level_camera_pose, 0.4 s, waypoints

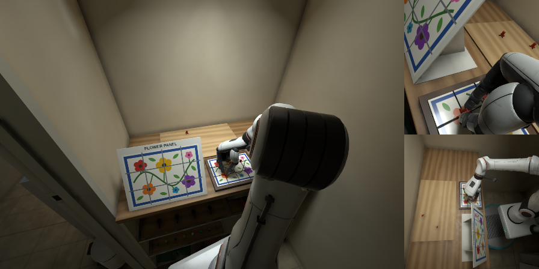R 115 606 483, -6 96 -27, -82 11 56, 0, tips 22 52 176, 23 78 178, 9 64 89, -15 61 80, -31 59 72. Base. Camera 1517, 0 62 79, 100 0 0
R529651371494596473418511556000t500500500i500500500m500500500r500500500l500500500 B500500500

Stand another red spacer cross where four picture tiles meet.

R528650371500598480417511555000t501511497i502488496m500499501l501499500
